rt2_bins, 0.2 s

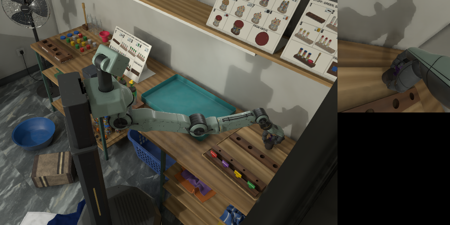R 919 -188 78, 0 0 -100, 96 -27 0, 42, tips 20 26 148, 30 87 150, 8 88 150, -14 50 68. Base. Camera -116 -1086 1400, 28 68 -68, 93 -36 3

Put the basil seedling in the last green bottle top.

0 122 144 138 128 128 134 195 128 128 128 128 128 128 128 128 128 128 129 128 128 128 128
